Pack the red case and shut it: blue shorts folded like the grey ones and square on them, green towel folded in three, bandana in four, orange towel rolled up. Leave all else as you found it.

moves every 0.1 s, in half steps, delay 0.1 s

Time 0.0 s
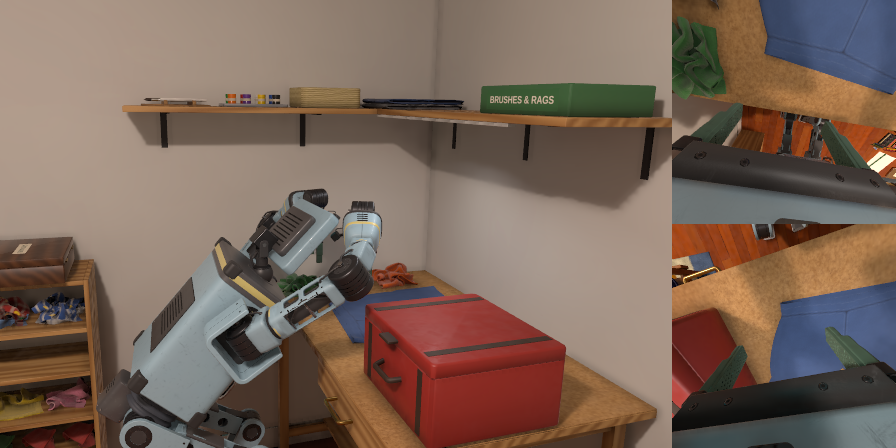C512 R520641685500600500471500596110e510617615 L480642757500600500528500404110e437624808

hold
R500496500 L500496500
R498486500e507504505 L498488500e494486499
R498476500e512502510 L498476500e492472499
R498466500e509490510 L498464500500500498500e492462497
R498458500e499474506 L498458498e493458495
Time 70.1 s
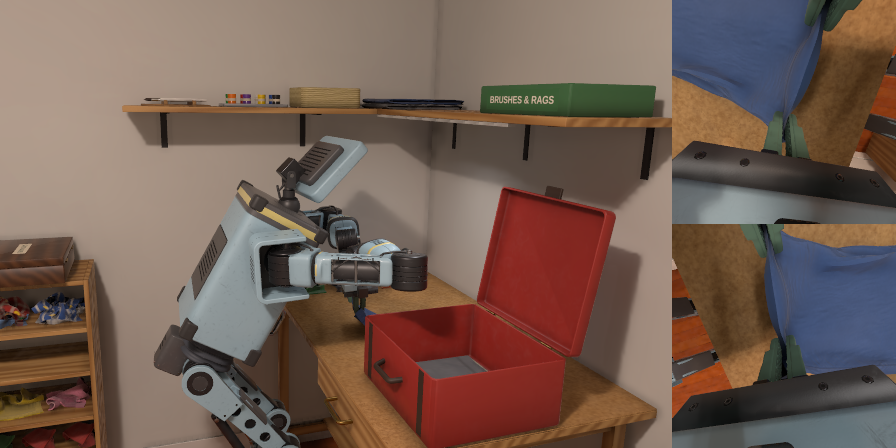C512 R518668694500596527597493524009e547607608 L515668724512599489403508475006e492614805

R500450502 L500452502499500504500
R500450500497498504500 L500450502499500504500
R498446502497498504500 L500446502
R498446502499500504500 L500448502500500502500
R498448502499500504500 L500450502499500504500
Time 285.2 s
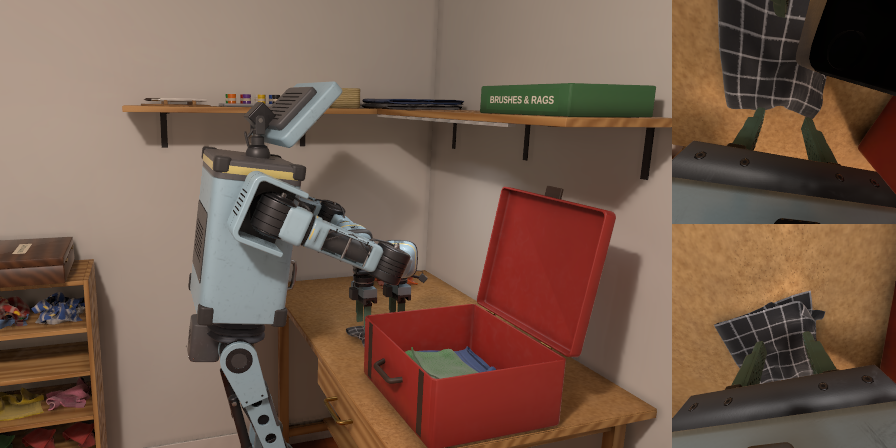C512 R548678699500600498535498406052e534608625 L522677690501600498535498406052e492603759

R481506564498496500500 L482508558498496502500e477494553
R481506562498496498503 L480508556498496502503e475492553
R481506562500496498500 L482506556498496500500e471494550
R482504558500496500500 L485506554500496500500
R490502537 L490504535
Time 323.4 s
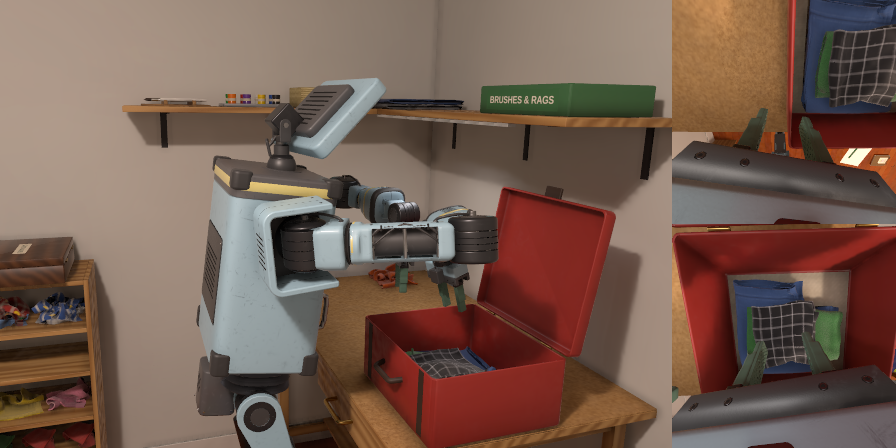C512 R577633606525597508551494414050e568568526 L547633647500600500511500401045e504574711

B501512520
R497500504 B501518527
B501522534
B501526541
B501529547
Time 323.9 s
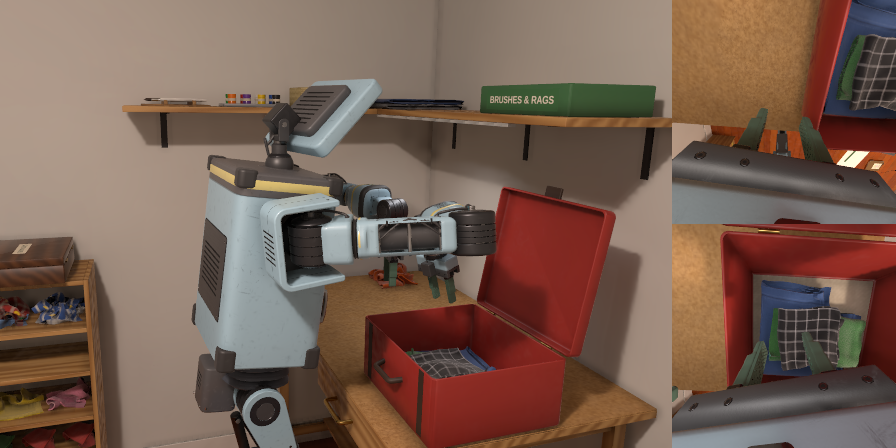C512 R572633629524597510561494421050e572568548 L537633666500600500523500403045e487574725

B501532551
B501534554
B501536557
B500536558
B500536558
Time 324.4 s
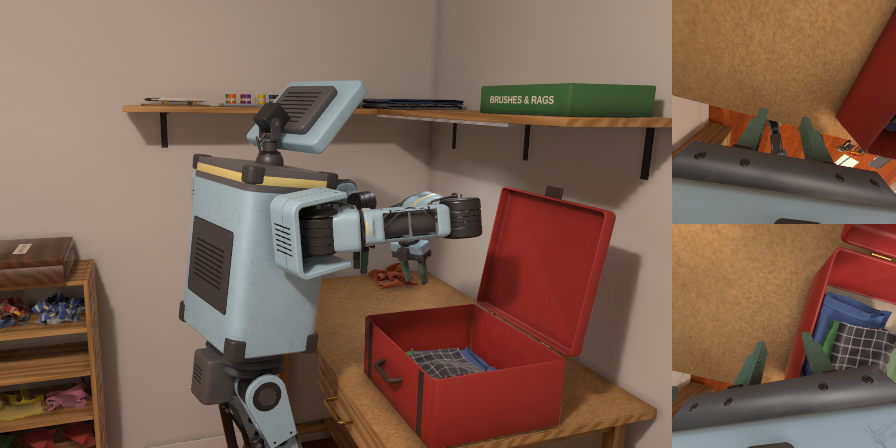C512 R555634669521597515576493435050e572568590 L513634698500600500542500409045e452574744

B501535556
B501534554
B501531550
B501527544
B501524539
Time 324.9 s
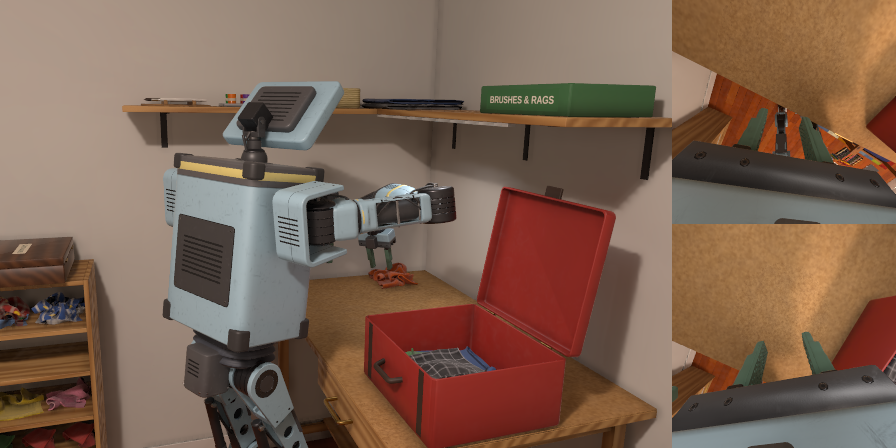C512 R532633702518597519587493452050e564568628 L485634722500600500560499420045e416574756

B501521533
B501516526
B500511518
B500506510
B502502505
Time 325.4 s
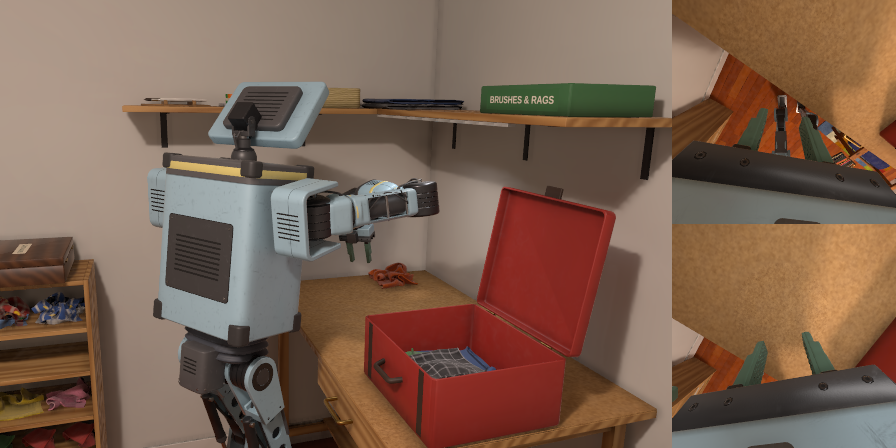C512 R519633715516597520591493460050e558568645 L471634731500600500566499425045e400574759

B506503511
B513507523
B520511537
B527515549
B532519559
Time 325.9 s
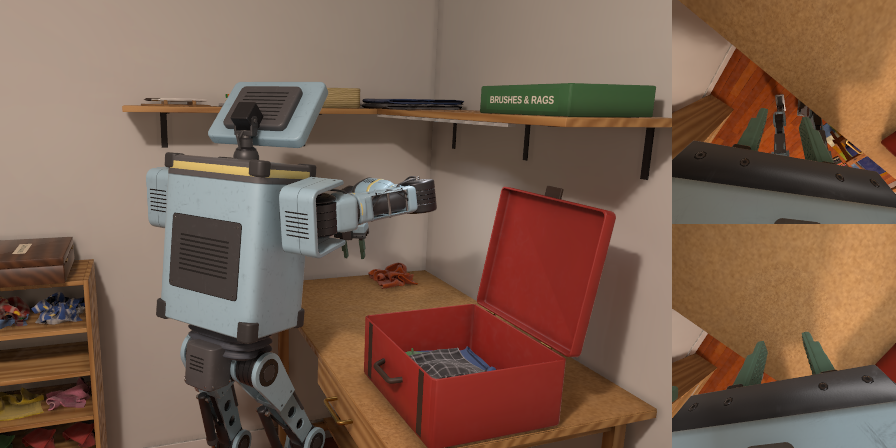C512 R512633733514597522595494470050e558568667 L462633744500600500574500433045e388574764

B535521566
B537523571
B539524574
B539523573
B537522571
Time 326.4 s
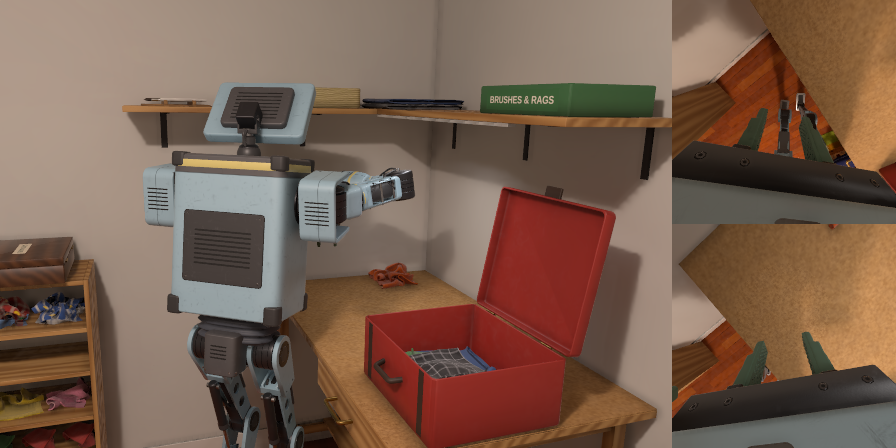C512 R484633775507597525600493497050e546568724 L433634772500600500589500455045e356574771

B535521566
B531518558
B526515550
B520512539
B514508525
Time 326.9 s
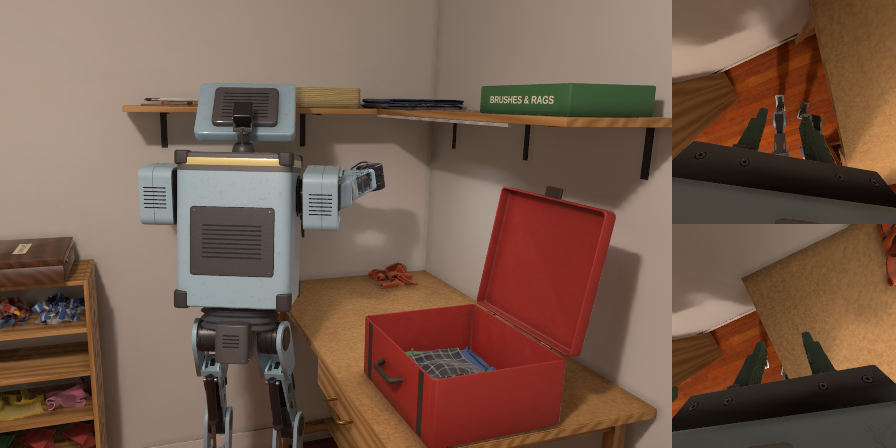C512 R455634801502597526598493518050e527568764 L406634788501600500597499475045e331574770

B506503511
hold
hold
hold
hold
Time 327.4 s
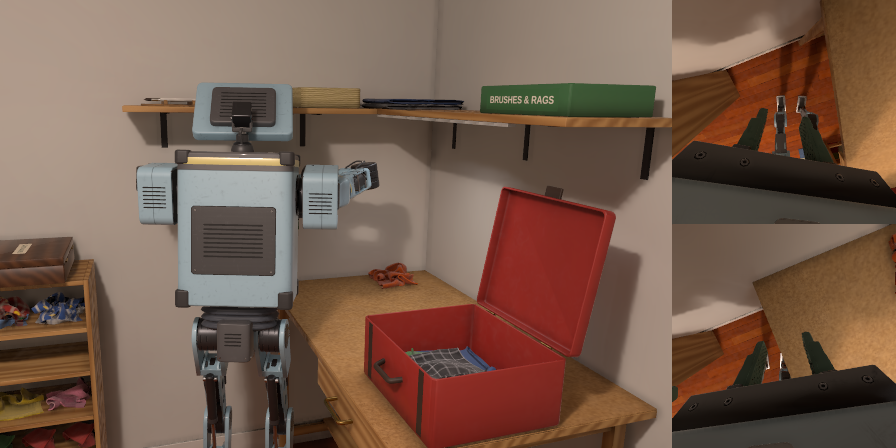C512 R452633802501597526598494519050e525568767 L404633788500600500597500477045e329574770

hold
hold
hold
hold
hold
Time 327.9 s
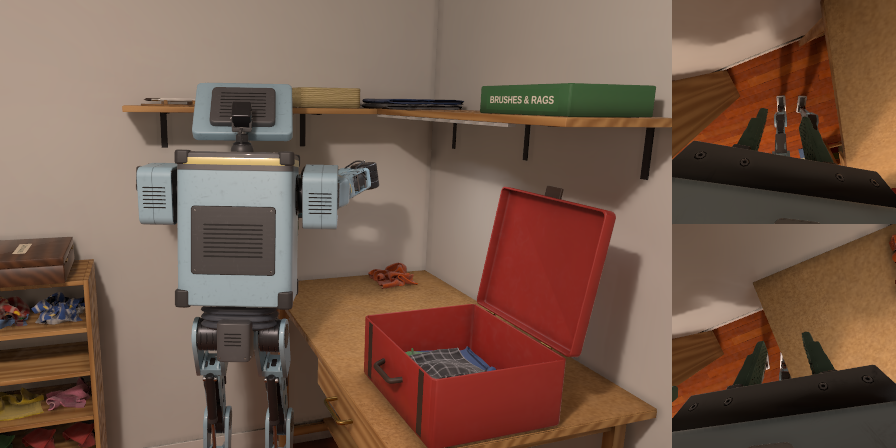C512 R452633803501597526598493520050e524568767 L404633788500600500597500477045e329574770

R531516509500512500500
R564530515500524502500
R578536517500530502500
R576534519500530502500
R574534519500530502500
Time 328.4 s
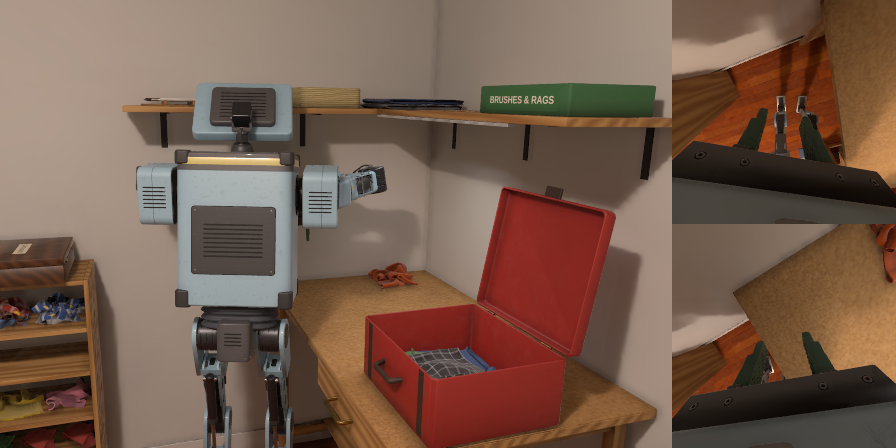C512 R467641807505597525600495499050e534572763 L404633788500600500597500477045e329574770

R572534516500528502500
R572534516500528502500e532512477
R576536517500530500500e528510476
R574534519502530500500e526512478
R572534518502528502500
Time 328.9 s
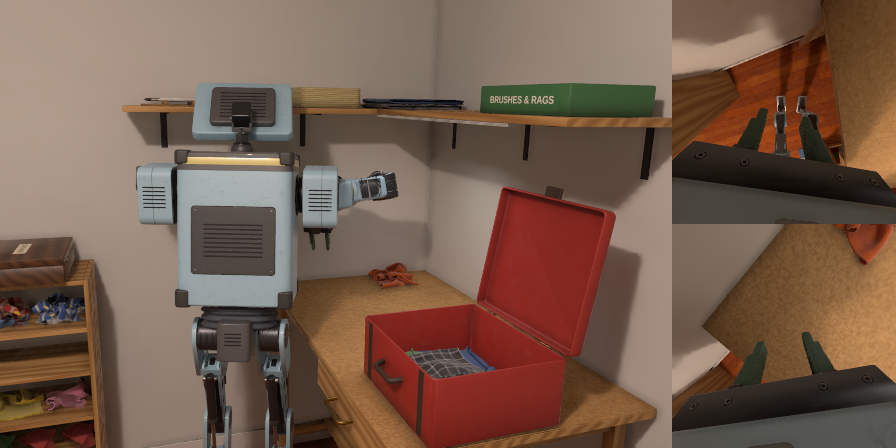C512 R488650812510597523596496471050e542576756 L404633788500600500597500477045e329574770

R574538517500528502500
R574532519500528502500
R574532517500530502500
R572534516500528502500
R574534517500528500500
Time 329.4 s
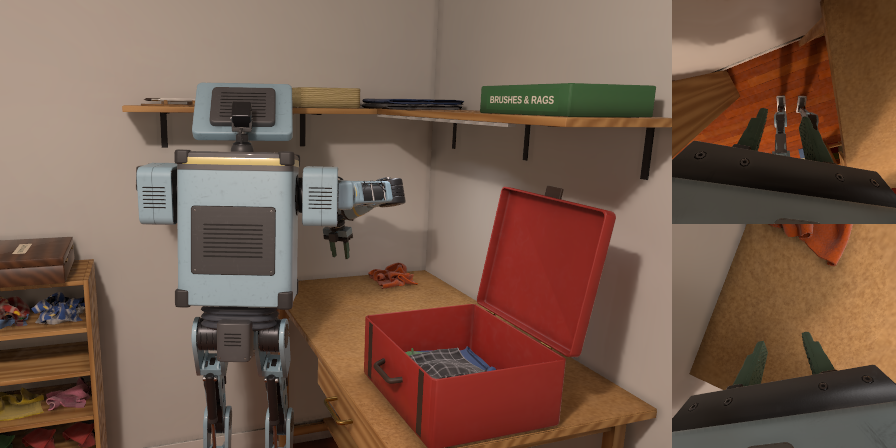C512 R508660817514597518584498446050e548581751 L404633788500600500597500477045e329574770

R572534516502528500503
R572534516502530502500e505510495
R572534516500530502500
R572534516500528502500
R572534518500528502500
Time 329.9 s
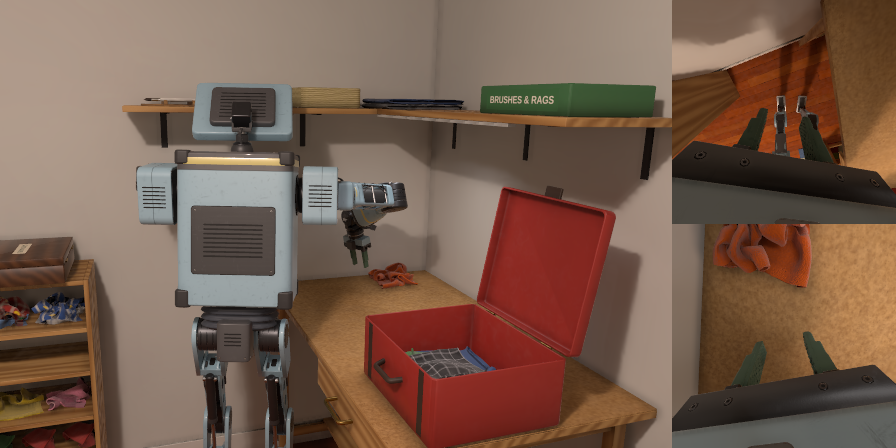C512 R529670822517598514566499425053e548585750 L404634788500600500597500477045e329574770

R572534516500528502500
R572534516502528500500
R570534516502530500500
R564532515500528502500
R541520509500516500500
